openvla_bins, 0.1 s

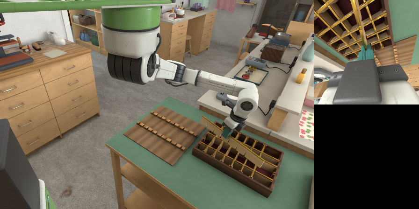R 328 143 939, -14 71 69, -80 33 -50, 4. Base. Camera 1616, 4 -81 -59

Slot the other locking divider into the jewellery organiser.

137 134 126 128 118 120 0 128 128 128
